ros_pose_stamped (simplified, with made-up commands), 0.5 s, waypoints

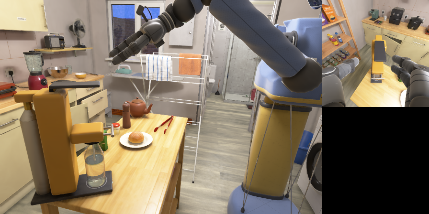R 808 -870 509, 39 -71 -58, -88 -47 -2, 90, tips 0 -57 177, 15 55 178, -15 56 178. Camera 1389 -587 572, -92 -21 -34, -24 97 3
pose: {position: {x: 0.8079, y: -0.8701, z: 0.5087}, orientation: {x: 0.760, y: -0.462, z: 0.395, w: 0.230}}
gripper: {position: 0.0896}
thumb: {thumb_x: 0.0000, thumb_y: -0.0568, thumb_z: 0.1766}
index: {index_x: 0.0152, index_y: 0.0549, index_z: 0.1782}
middle: {middle_x: -0.0152, middle_y: 0.0556, middle_z: 0.1778}

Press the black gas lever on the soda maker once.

pose: {position: {x: 0.8070, y: -0.8697, z: 0.5099}, orientation: {x: 0.760, y: -0.463, z: 0.394, w: 0.230}}
gripper: {position: 0.0900}
thumb: {thumb_x: 0.0000, thumb_y: -0.0572, thumb_z: 0.1766}
index: {index_x: 0.0152, index_y: 0.0553, index_z: 0.1782}
middle: {middle_x: -0.0152, middle_y: 0.0557, middle_z: 0.1777}
